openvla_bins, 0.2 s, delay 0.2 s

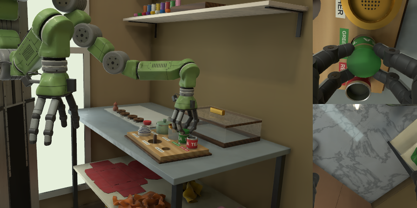R -253 67 762, -4 98 19, 19 -18 96, 126, tips 18 -74 147, 18 74 147, -18 74 147, -18 -74 147. L 119 110 1265, -4 98 20, 84 -8 54, 22, tips 20 17 145, 18 -21 145, -18 -21 145, -18 18 145. Base. Camera 429, 3 -98 -19

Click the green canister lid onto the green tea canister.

128 128 128 128 128 128 255 128 128 128 128 128 128 128 128 128 128 128 128 128 127 128 128 128 128 14 128 128 128 128 128 128 128 128 128 128 128 128 128 128 128
